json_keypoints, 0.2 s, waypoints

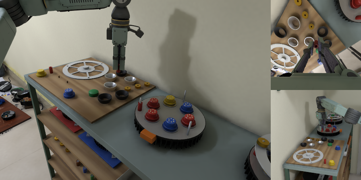R 710 17 140, -1 1 -100, -73 -69 0, 13. Base. Camera 208 -468 433, 68 53 -50, 64 -76 7
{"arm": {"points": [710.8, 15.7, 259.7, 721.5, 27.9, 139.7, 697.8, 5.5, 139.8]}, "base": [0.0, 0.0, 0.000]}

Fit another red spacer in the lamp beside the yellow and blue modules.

{"arm": {"points": [727.3, -35.1, 263.7, 738.6, -24.6, 143.8, 716.6, -44.6, 143.7]}, "base": [-0.1, 0.1, 0.000]}
